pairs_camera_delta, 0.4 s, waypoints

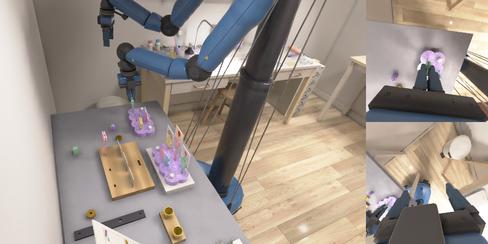R -380 -418 1257, -14 78 61, -5 -62 78, 94. L -238 -111 1136, -4 76 64, 93 -20 29, 9. Base. Camera 742, 14 -78 -61

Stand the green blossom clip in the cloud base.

R: position x=+0 y=+0 z=+0 | L: position x=+7 y=+5 z=+7 rotation rx=-1.7 ry=-3.1 rz=+3.4 grip=-9 | base forward=+0 left=+0 turn_left=+0.0
